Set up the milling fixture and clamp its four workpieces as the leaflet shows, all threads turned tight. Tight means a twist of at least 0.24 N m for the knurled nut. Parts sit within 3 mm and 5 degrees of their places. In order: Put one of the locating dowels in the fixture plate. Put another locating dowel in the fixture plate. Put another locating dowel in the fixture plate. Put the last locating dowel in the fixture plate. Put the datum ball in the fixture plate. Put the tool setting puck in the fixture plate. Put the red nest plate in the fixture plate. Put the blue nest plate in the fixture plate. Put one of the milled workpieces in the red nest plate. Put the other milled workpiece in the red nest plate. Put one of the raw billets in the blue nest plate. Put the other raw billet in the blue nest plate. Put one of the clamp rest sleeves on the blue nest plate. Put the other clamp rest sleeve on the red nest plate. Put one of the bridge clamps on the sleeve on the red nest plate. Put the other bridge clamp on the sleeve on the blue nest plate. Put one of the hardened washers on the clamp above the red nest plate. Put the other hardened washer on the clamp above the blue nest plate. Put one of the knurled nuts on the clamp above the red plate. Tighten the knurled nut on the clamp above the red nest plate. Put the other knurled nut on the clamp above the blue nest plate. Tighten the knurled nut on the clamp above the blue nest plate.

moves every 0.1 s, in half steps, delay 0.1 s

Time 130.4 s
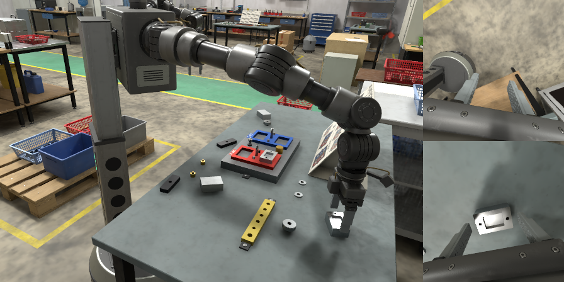C526 R591635414500600500490500400088e538541438 L480606697500600500592500539055e425513708

R500516500
hold
hold
R498500500
R498500500500500500460
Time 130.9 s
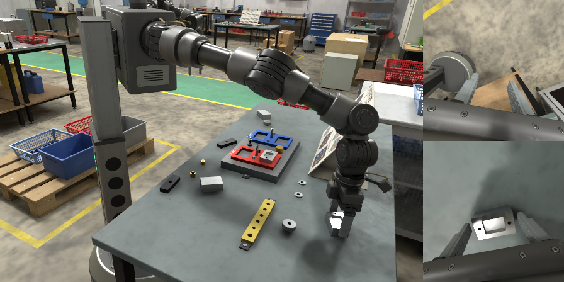C526 R591637414500600500490500400088e538542439 L479606697500600500592500539055e425513708

R500500500500500500460
R500500500500500500460
R500500500500500500460
R500500500500500500490
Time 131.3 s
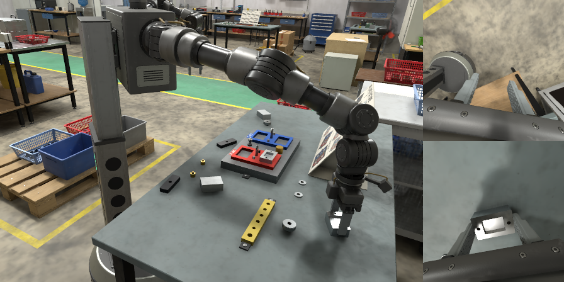C526 R591637414500600500490500400070e538542439 L479606697500600500592500539055e425513708

R500500500500500500490
R500500500500500500490
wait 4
R500496500
R500492500
R500488500
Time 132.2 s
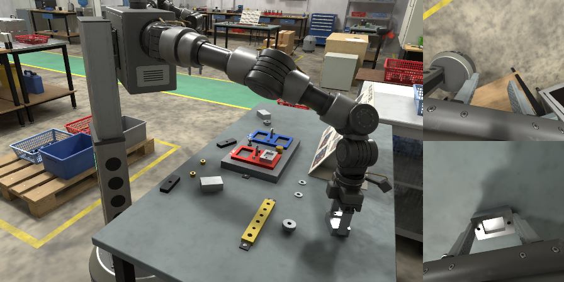C526 R591637414500600500490500400069e538542439 L480606697500600500592500539055e425513708

R500488500
hold
R498494500
hold
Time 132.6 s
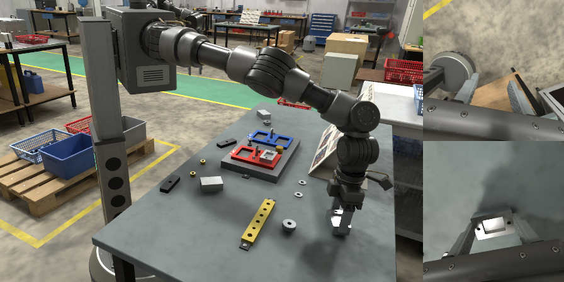C526 R591635414500600500490500400069e538541438 L480606697500600500592500539055e425513708

hold
hold
B500500498
B500500491
B500500480
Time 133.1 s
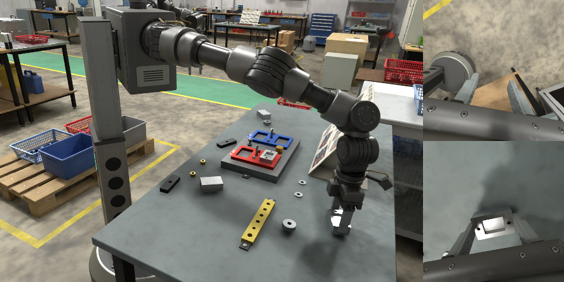C526 R591635414500600500490500400069e537541437 L480606697500600500592500539055e426513708

R498500498 L502500498 B500500468
R498500496 B500500457
R498500496 B500500448
R498500496 B500500439
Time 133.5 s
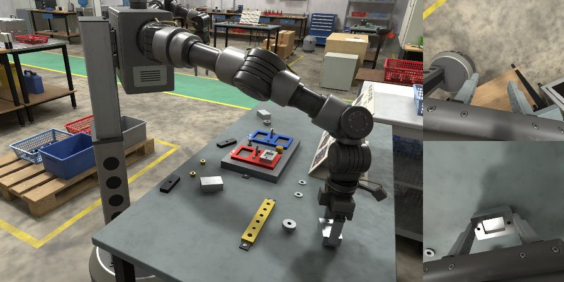C526 R576635398500600500480500402069e523541425 L494607691500600500596500529055e444513707

L500498500 B500500433
B500500426
R498498500 B500500422
L500500498 B500500418
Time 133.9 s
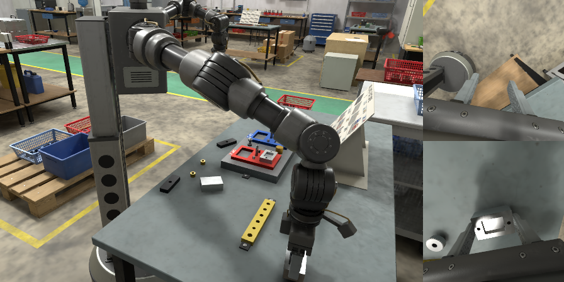C526 R548636374500600500464500407069e503541411 L517606677500600500599500513055e467513702

B500500416
R498498500 B500500416
B500500418
B500500419
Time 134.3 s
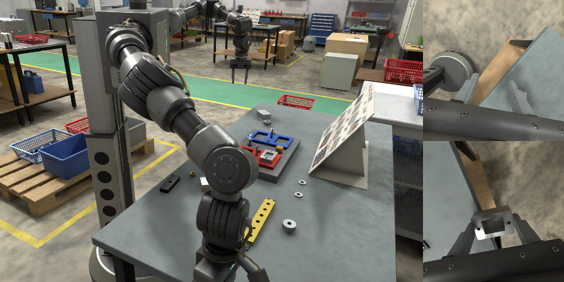C526 R496636347500600500441500420069e458541393 L547606647500600500599500486055e510513682

B500500424
B500500430
L500500502 B500500437
R502496502 B500500446
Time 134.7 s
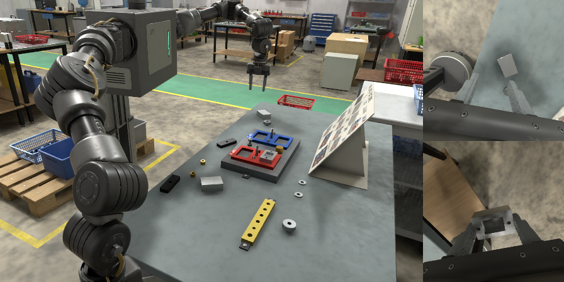C526 R451636336500600500425500434069e425541389 L564606618500600500594500465055e535513661

B500500455
R504496502 L500500504 B500500465
B500500475
L500500504 B500500487
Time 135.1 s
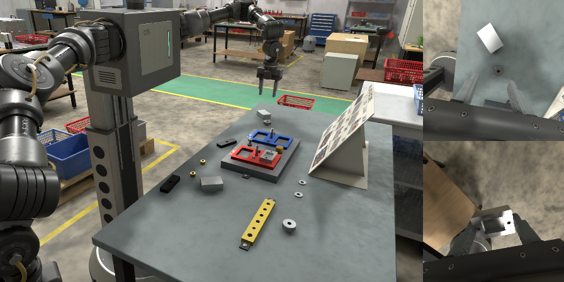C526 R425636334500600500417500444069e408541390 L572606600500600500589500454055e546513649

R504498500 L498502504
hold
hold
R500498502
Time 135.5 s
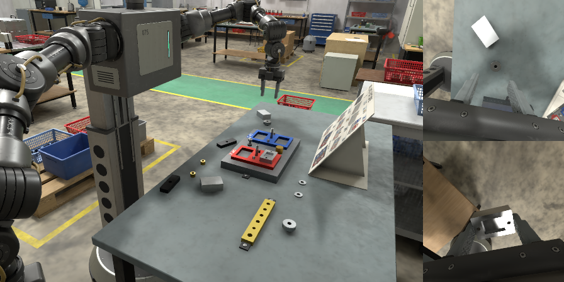C526 R422636334500600500417500445069e408541390 L572607599500600500588500453055e546513648

L500498500
hold
hold
hold
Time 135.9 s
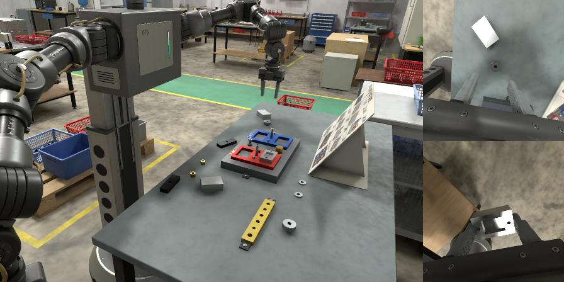C526 R422636334500600500417500445069e408541390 L572606599500600500588500453055e546513648

R502486504
R506474510
R520464532500498500500
R536462556500496500500
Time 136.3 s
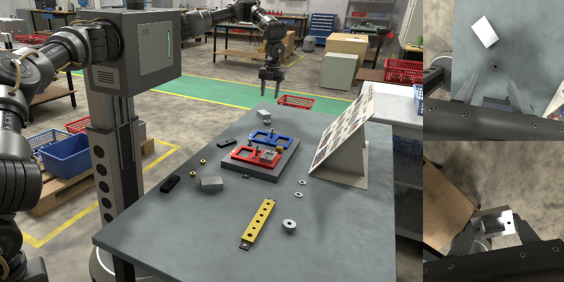C526 R424632336500600500417500444069e404538390 L572606599500600500588500453055e546513648

R552470578500492500500
R560482590502492500500
R566492596502492500500
R568494598502492498500
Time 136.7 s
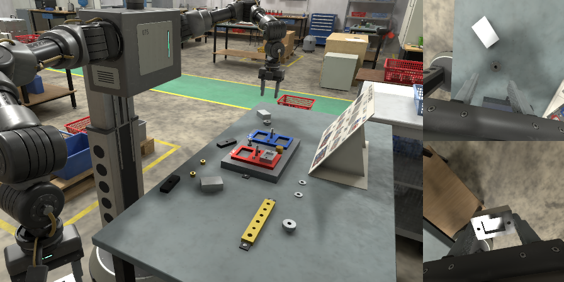C526 R436628353499600499420499440069e395535391 L572606599500600500588500453055e546513648

R564496596502492498500
R564494598502492500500
R566494598502492500500
R566496598502492500500
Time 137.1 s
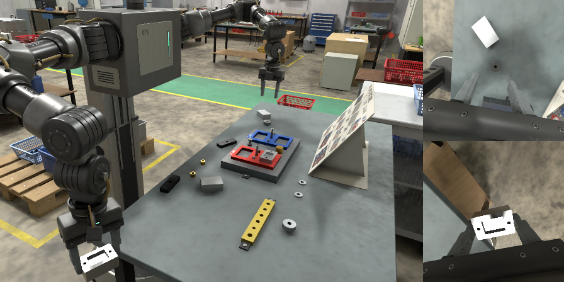C526 R449627373500600499423499436069e396534391 L572606599500600500588500453055e546513648

R566496598502492500500
R564496598500492500500e552492496
R564494596500492500500e562490494
R564494596502492500500e572492498
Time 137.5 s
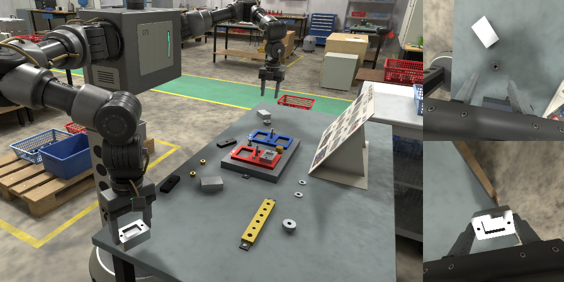C526 R461626392500600499427499432069e406533390 L572606599500600500588500453055e546513648

R566494598502490500500e580494500
R564494596502492500500e584494504
R564494594500492500500
R564494594500492500500
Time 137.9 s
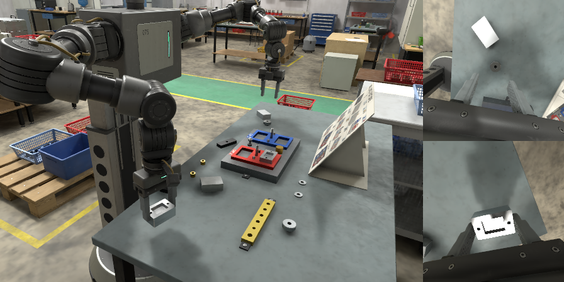C526 R475625412500600500431500427069e424532391 L572606599500600500588500453055e546513648

R564494596500492500500
R564494596502492500500e604496530
R566494598502492500500e608488537
R564494596500492498500e608488547
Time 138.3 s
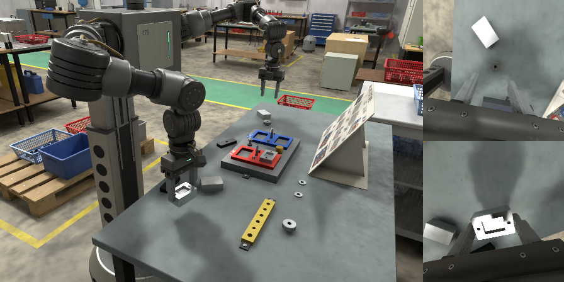C526 R488624431499600500436500424069e445532396 L572606599500600500588500453055e546514648

R564492594500492498500e604490552
R564494596500490500500e604484558
R566492596502490500500e602478568
R564496596500492500500e596484572
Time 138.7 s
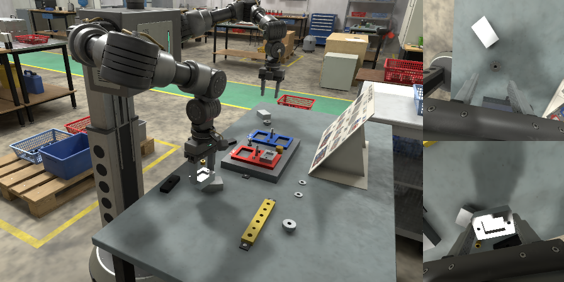C526 R501623450500600500441500420069e466529408 L572606599500600500588500453055e546513648

R564494596500492500500e588494576
R564492596500492498500e582494580
R564492594500492498500
R564494596500492498500
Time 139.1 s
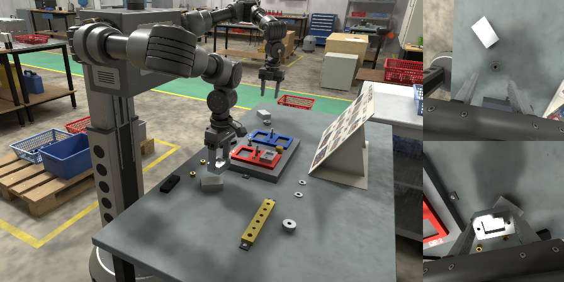C526 R514622470500600500445500417069e483527424 L572606599500600500588500453055e546513648

R562496596500492500500
R564494596502492500500
R564494594500492500500
R558496588500492498500
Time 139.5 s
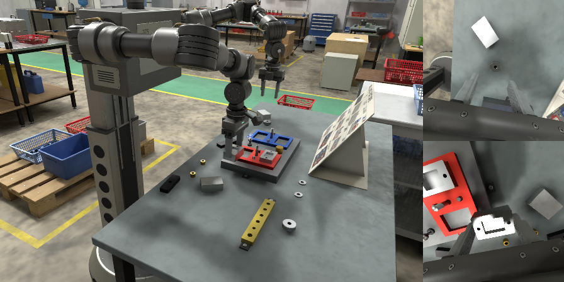C526 R527622489499600500450500414069e496528443 L572607599500600500588500453055e546513648

R550500576500492498500
R540508558
R526514536
R512516518500498500500
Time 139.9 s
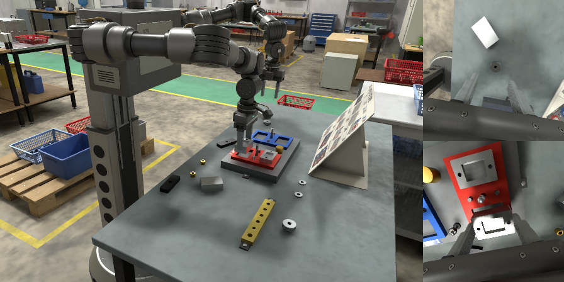C526 R535623502500600500453500412069e501531458 L572607599500600500588500453055e546513648

hold
R500502500
hold
hold
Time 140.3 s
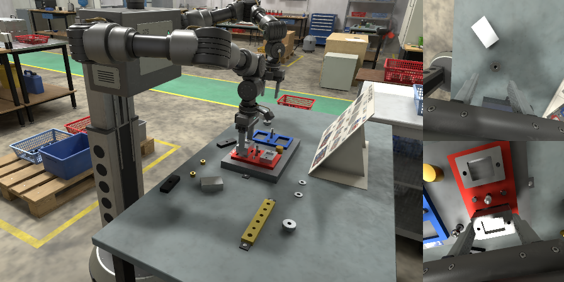C526 R536625503500600500454500411069e502531459 L572606599500600500588500453055e546513648

hold
hold
R498498500
hold
R498498498
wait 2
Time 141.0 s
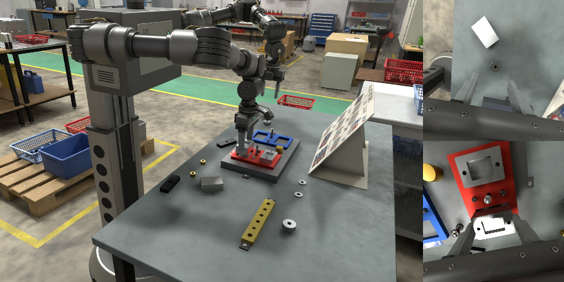C526 R536625502500600500454500411069e502531459 L572606599500600500588500453055e546513648

hold
R500502500
R500504500
R498508500
R498512500
R498514500
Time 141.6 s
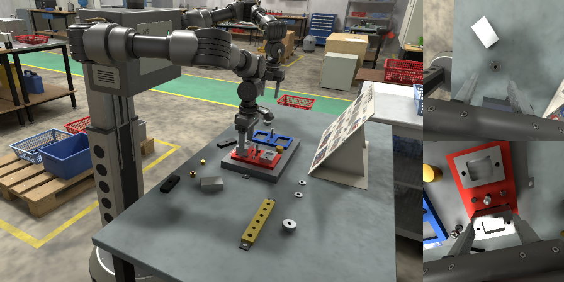C526 R536626502500600500454500411069e502533459 L572606599500600500588500453055e546513648

R500512500e502502502
hold
hold
hold
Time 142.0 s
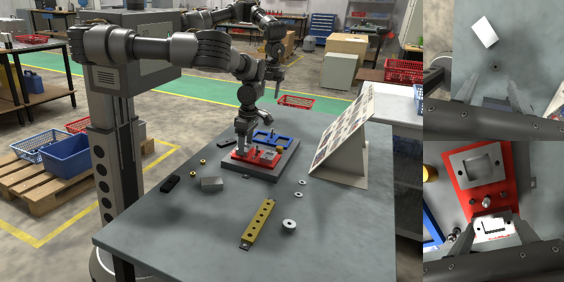C526 R536628502500600500453500412069e502533459 L572607599500600500588500453055e546514648

hold
R498504500
R498508500
R500510500
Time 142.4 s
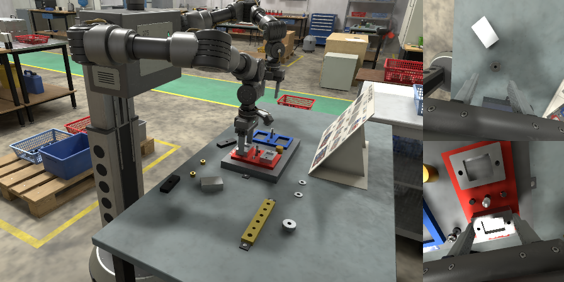C526 R536629502500600500453500411069e502534459 L572606599500600500588500453055e546514648

R500508500
hold
hold
hold
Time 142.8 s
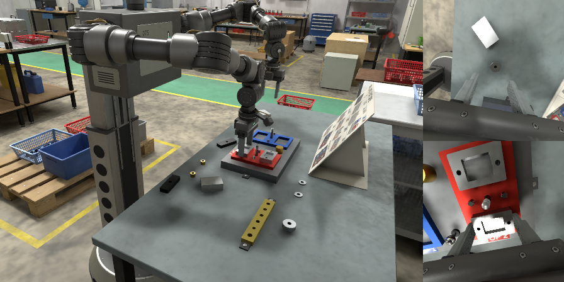C526 R536630502500600500454500411069e502534459 L572606599500600500588500453055e546514648

R498502500500500500511
hold
hold
R500502500
hold
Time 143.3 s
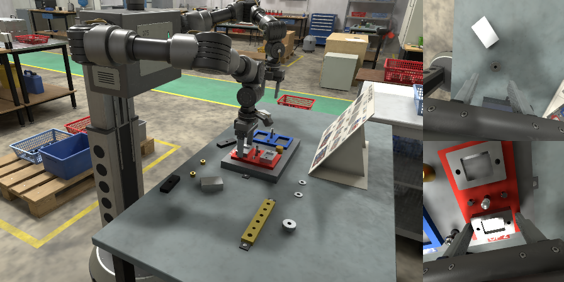C526 R536630502500600500454500411080e502535459 L572606599500600500588500453055e546514648

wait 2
R500486500 L500502504500504500533
R498472498 L500508510500508500500
R494456490 L500516518500516500500
R486448476 L498522526500524500500
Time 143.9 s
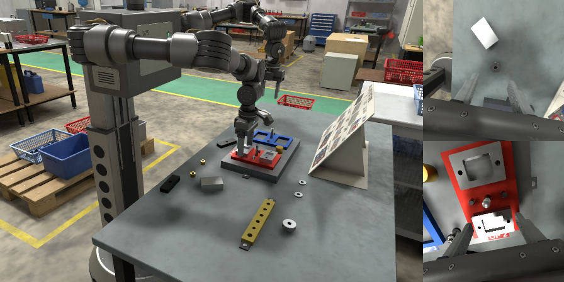C526 R535627502500600500454500411080e501531458 L572608600500600500586500450064e546515650

R470452448 L498526534500532500500
R456466422 L500530540500536500500e488528530
R448480408 L500532540500538500500e486532534
R446484404 L500534540500538500500
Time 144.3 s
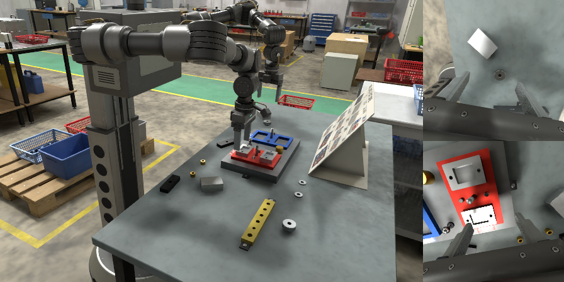C526 R529618491500600500454500411080e495525443 L572613607500600500573500431088e543520655

R444488402 L500534542500538498500
R444486402 L500534544500538498500e482532530
R444486404 L500532540500534500500e484530526
R444486404e428482420 L500532536500532500500e486530522
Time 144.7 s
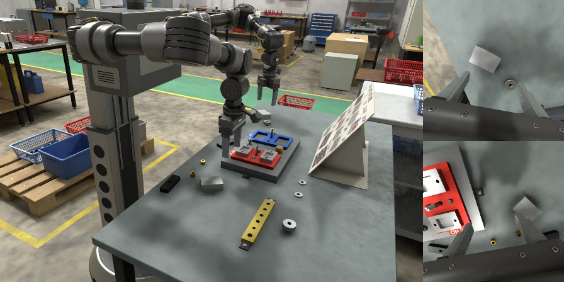C526 R518616471500600500454500411080e482523424 L572620616500600500552500414088e540526661

R444488404e424482426 L500532528500526500500e490528520
R444486402e420484430 L500532522500520500500
R444486402e412490430 L500528512500512500500
R444486404e410494436 L500520506500506498500
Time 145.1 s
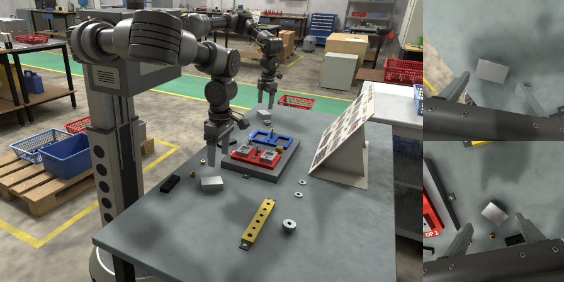C526 R507613451500600500454500411080e466520409 L573627621499600500536500407088e539530663

R444488402e406492442
R444488404e406490450 L500502500
R444486404
R446484404
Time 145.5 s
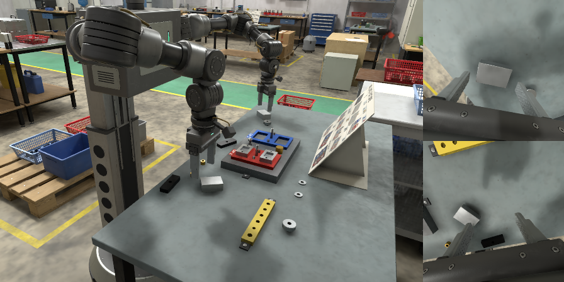C526 R495610432500600500454500411080e447518398 L573629622500600500535500406088e539531663

R446488406
R448488410
R456490422
R464490438
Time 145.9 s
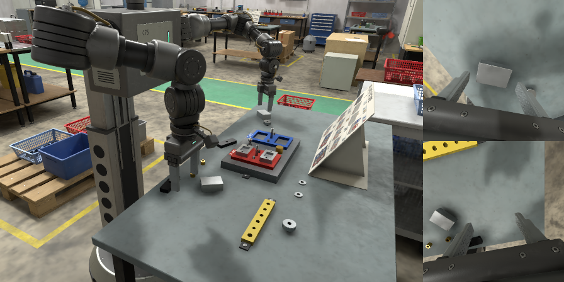C526 R485607413500600500454500411080e429519393 L573629622500600500535500406088e539531663

R476494458e466496494
R486496474
R494498488
hold
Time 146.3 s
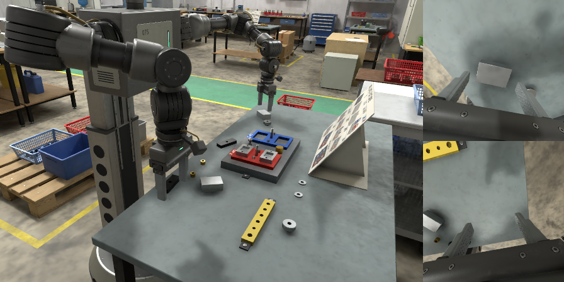C526 R480606405500600500454500411080e424519392 L573629622500600500535500406088e539530663

hold
R500500500
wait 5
L500510502
L500522502
L500534502e504526498
